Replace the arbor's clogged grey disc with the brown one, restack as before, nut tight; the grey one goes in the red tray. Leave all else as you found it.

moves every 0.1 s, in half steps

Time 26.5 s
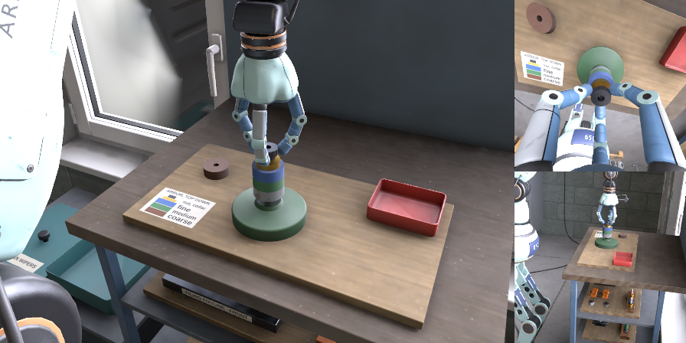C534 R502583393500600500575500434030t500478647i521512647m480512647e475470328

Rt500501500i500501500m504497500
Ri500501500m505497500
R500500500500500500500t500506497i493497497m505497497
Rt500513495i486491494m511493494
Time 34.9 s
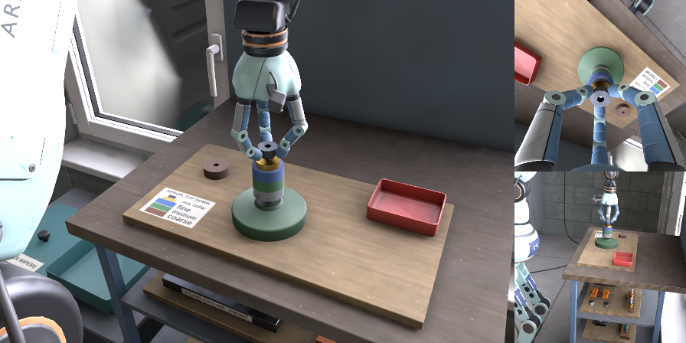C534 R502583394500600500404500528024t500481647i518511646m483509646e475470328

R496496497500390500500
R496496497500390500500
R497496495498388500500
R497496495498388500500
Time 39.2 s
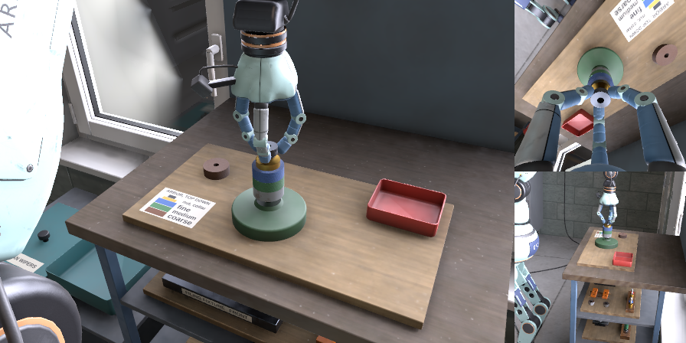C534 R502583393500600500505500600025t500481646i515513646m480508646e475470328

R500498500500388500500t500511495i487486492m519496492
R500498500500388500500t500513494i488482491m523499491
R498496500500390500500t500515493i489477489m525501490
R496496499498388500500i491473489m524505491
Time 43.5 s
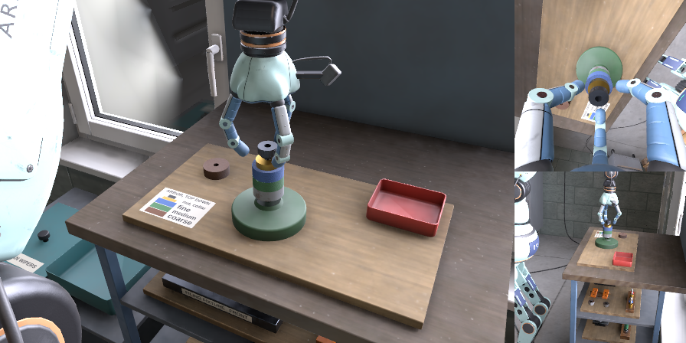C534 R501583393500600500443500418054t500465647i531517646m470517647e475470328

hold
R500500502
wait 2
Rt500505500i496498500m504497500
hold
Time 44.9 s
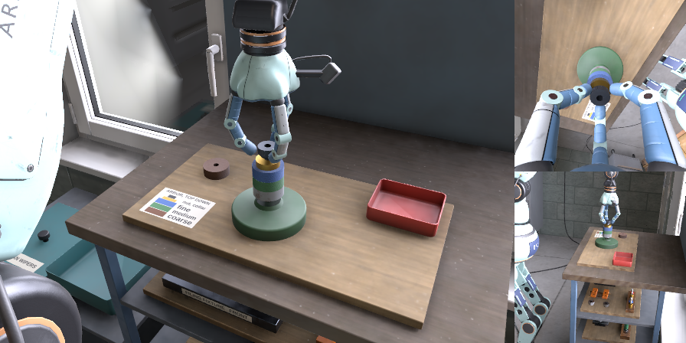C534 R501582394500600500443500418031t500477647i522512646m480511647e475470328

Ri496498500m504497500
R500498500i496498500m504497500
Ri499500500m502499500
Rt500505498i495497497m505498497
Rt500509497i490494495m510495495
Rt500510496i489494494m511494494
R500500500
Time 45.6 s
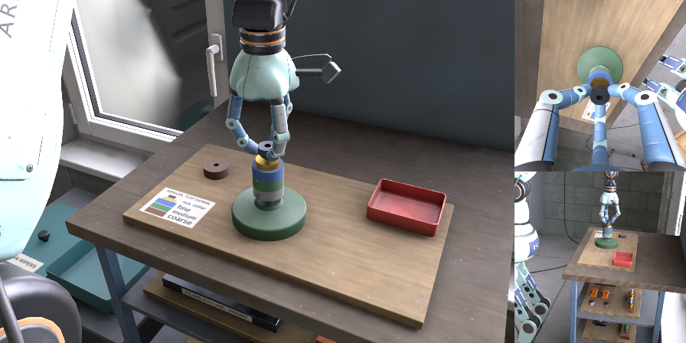C534 R501582394500600500443500418025t500478646i518511646m484509646e475470328

Rt500508497i490494495
hold
Ri489494495m511494494
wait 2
R500496500
R500492500
R500500500t500509496
Ri488493494
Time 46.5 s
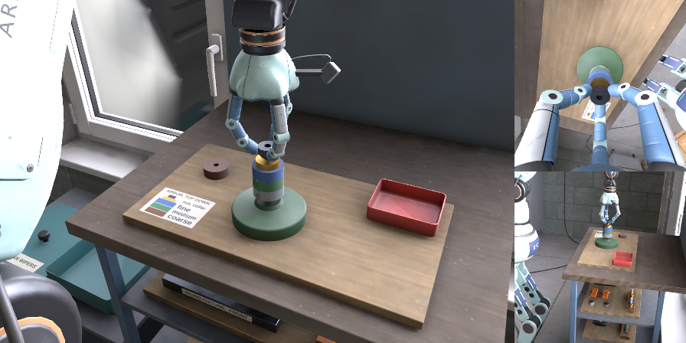C534 R501582394500600500443500418025t500478646i518511646m484509646e475470328

Rm511494494
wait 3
Rt500508497i489494495m511494495
Rt500504499i494497498m505497498
Rt500499500i501500500m499500500
Rt500498500i502501500m498501500
Rt500496500i504502500m497502500
hold
Rm495503500
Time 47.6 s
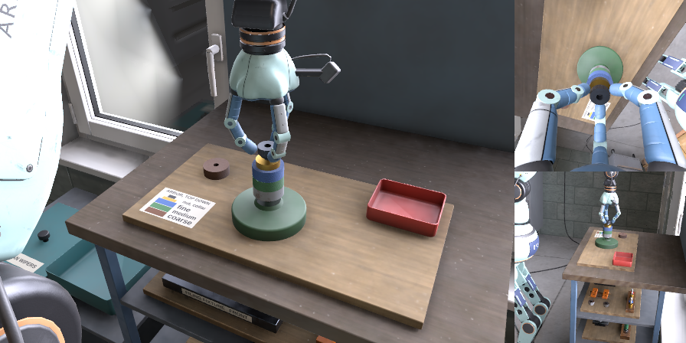C534 R501582394500600500443500418033t500474647i522513646m481511647e475470328

hold
hold
R500500500500528500500i501500500
R502502498502574500500
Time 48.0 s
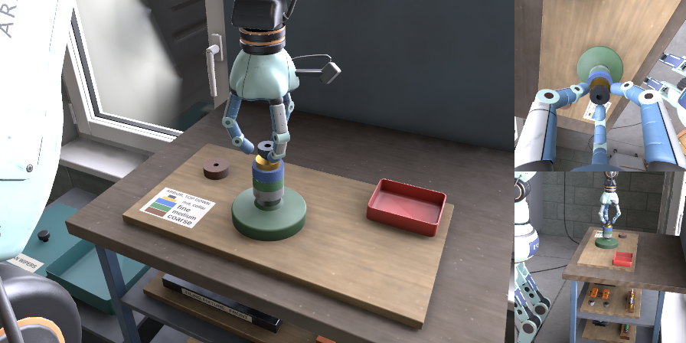C534 R501582394500600500441500419037t500473647i523513647m477513647e475470328

R502502498502602500500
R500502500500608500500
R500502502500610500500
R500502500500610500500
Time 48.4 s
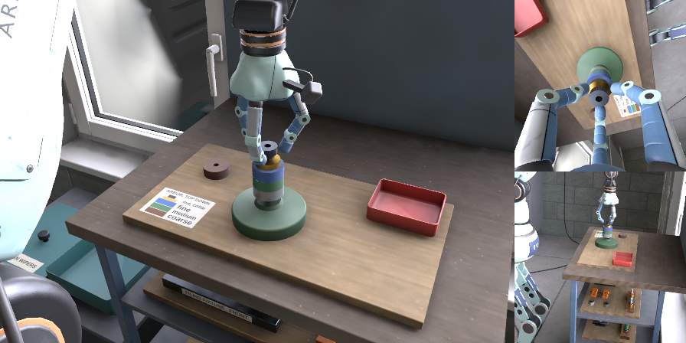C534 R501583394500600500400500492037t500473647i523513647m477513647e475470328

R500502500502610500500
R500500500502612500500
R500500500500610500500
R502500500500608500500
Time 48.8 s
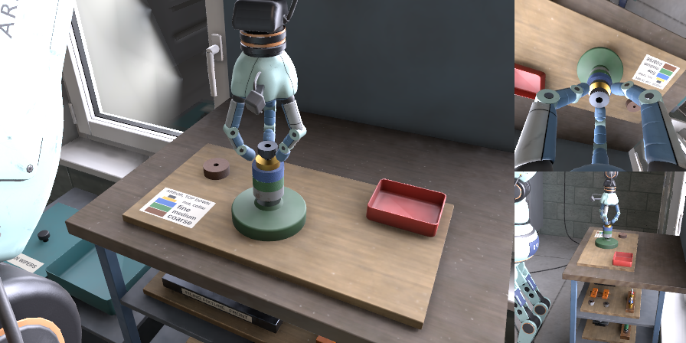C534 R501583393500600500427500569037t500473647i523513647m477513647e475470328

R500500500502580500500
R500500500502536500500
hold
Rt500501500i499500500m501500500
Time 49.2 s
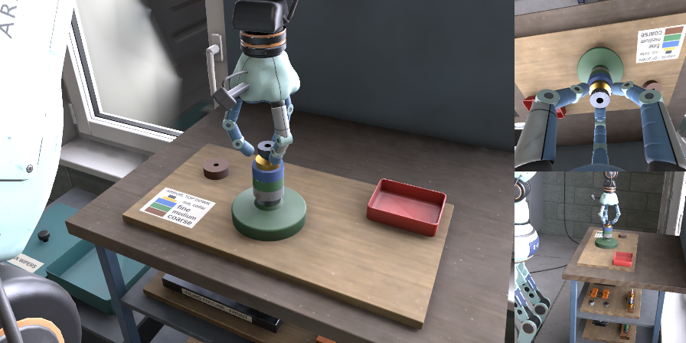C534 R502583393500600500457500590037t500473647i523513647m477513647e475470328

Rt500505500i496498500m504498500
hold
Rt500505500i496497500m504497500
Rt500505500i496497500m504497500
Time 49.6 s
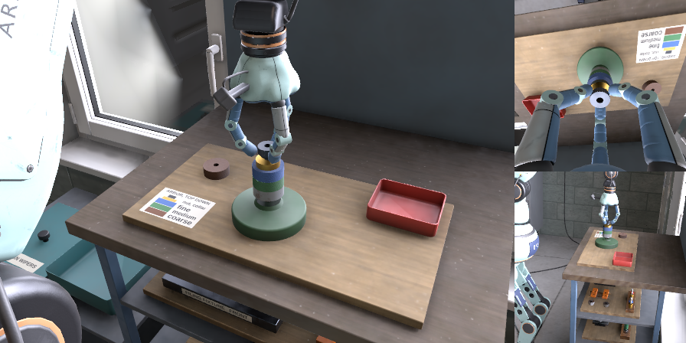C534 R502583394500600500456500590028t500478647i519511647m480511647e475470328

Rt500501500i496498500m500500499
Rt500499500i498499500
Rt500506498i494497497m507496497
Rt500510496i490494495m513493495
Ri491495496m511493496
Rt500509496i490494495m512493495
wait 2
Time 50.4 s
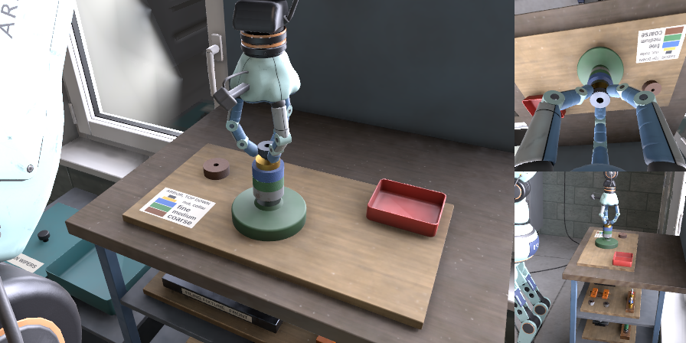C534 R502583394500600500456500590025t500480647i517510646m481511646e475470328

R500498500498454500500
R500498500498408500500
R500498500500392500500t500509496i489494495m512493495
R500496500500390500500i491492495m512495495
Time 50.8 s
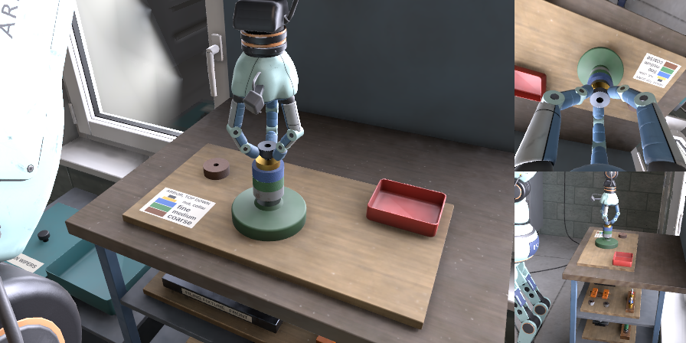C534 R502583393500600500416500555025t500480647i515513646m480507646e475470328

R498496500498388500500t500510495i492488494m516498494
R498496500498388500500t500512495i492484493m518502494
R498498500500388500500t500513494i491482492m520503493
R498498500500390500500i492482492
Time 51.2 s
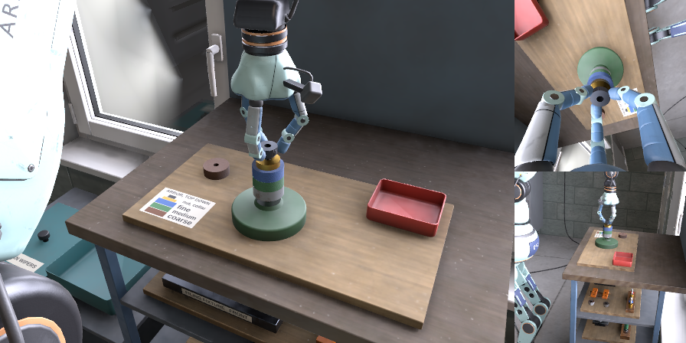C534 R502582394500600500401500484025t500480646i514514646m480504646e475470328

R498498498498388500500i492481492m519503493
R498498498498394500500i493479492
R500498498500434500500
Rm515498494
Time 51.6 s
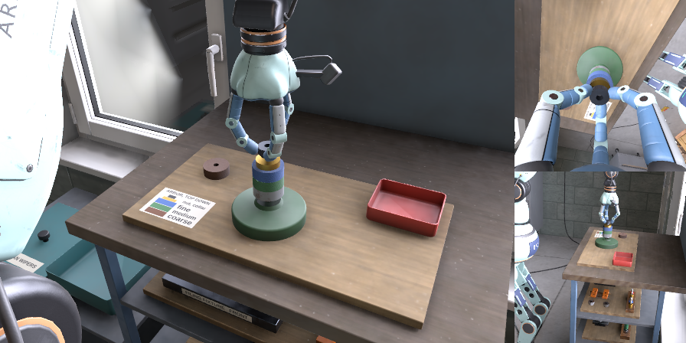C534 R501582393500600500442500419024t500478647i515513646m485511646e475469328

Rm512495494
hold
hold
R500498500500502500500
R500496502500504500500
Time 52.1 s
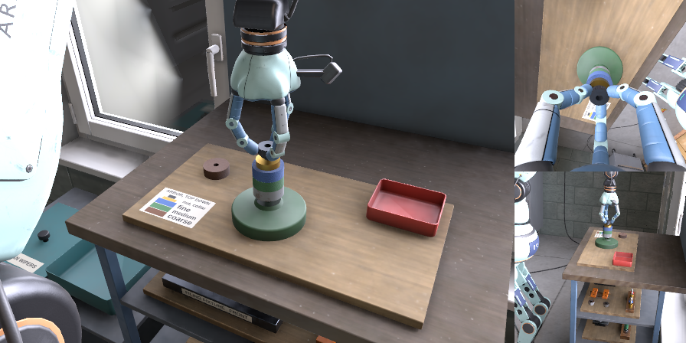C534 R502582393500600500442500419024t500478647i516510646m484511646e475469328

Ri491483492m512494494
R500494500
R500492500500500500500
R500500500t500513495i491487494m509493496
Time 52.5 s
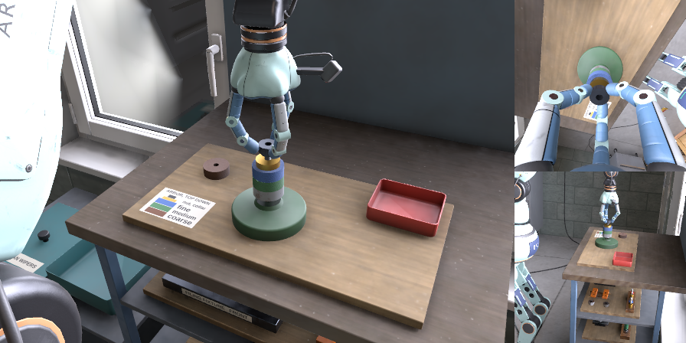C534 R502581394500600500441500419024t500478647i519507646m487513645e475469327

Rt500511496i490493495m502493499
Ri489494495m501492499
Rt500512495m502492498
hold
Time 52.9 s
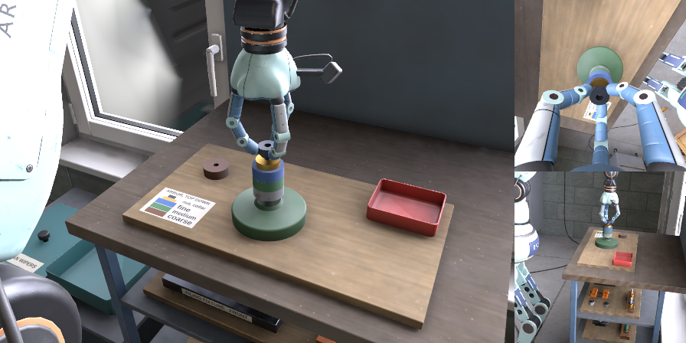C534 R502582394500600500441500419025t500478647i519508646m485512646e475469328

hold
R500500500500546500500
R500500500500592500500
R500500500500608500500t500513494m506491496
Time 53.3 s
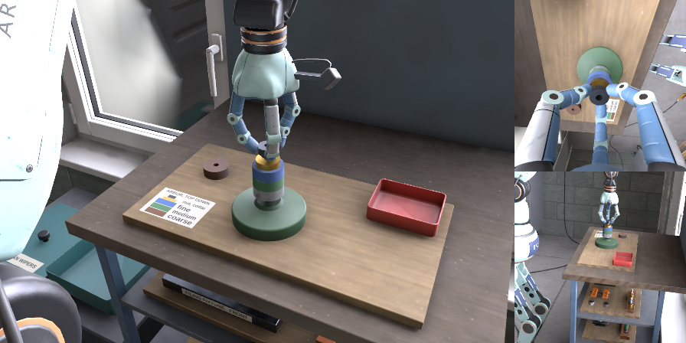C534 R502582393500600500417500444025t500478647i518509646m484511647e475469328

R500500500500610500500t500514494i490491494m507490495
R500500500500612500500t500515493i488490493m509489494
R500500500502612500500i488489493
R500500500502610500500m509489494
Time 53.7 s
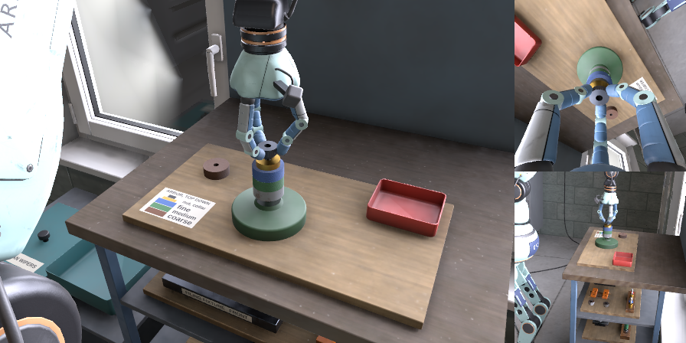C534 R501582394500600500401500514024t500478647i517509646m484511646e475469328

R500500498500610500500m509488494
R500500498500612500500
R500500498500610500500
R500500498500610500500
